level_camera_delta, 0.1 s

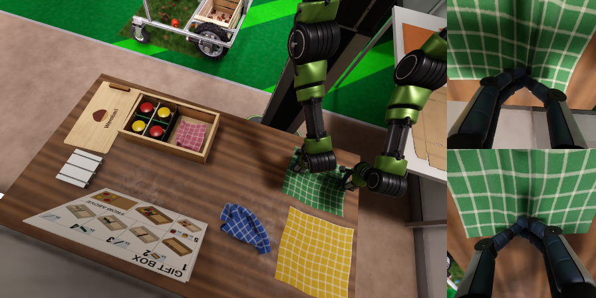R 368 796 290, 0 100 -2, -34 -2 -94, 0, tips 0 -7 145, 12 1 146, -12 3 147. L 560 795 221, 0 100 -2, 34 2 94, 0, tips 0 4 145, 12 -2 147, -12 0 147. Base. Camera 813, 6 91 41, 100 -7 0

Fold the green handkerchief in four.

R500499501500500500500t500515492i500489494m500487494 L501499500500500500500t500485492i500513494m500512493 B500500500
